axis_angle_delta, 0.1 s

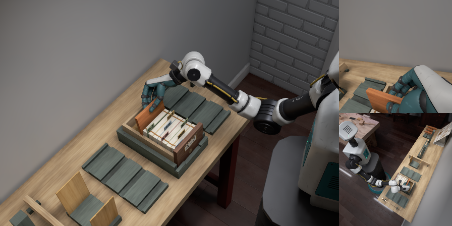R 600 -169 1030, 12 74 -66, 98 -21 -6, 7, tips 16 33 124, 21 56 126, 4 54 125, -13 51 122, -27 51 109. Base. Camera 162 649 2123, 25 -58 -78, -94 -34 -6

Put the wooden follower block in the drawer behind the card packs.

position: -0.9 0.4 -0.4; rotation: -0.27 -0.96 0.01 6.7; gripper: 0.0; thumb: 0.0 2.0 -0.7; index: -0.1 -1.2 -0.5; middle: 0.0 -0.4 -0.2; ring: 0.0 -0.2 -0.1; little: 0.0 0.0 0.0
base: 0.0 0.0 0.0
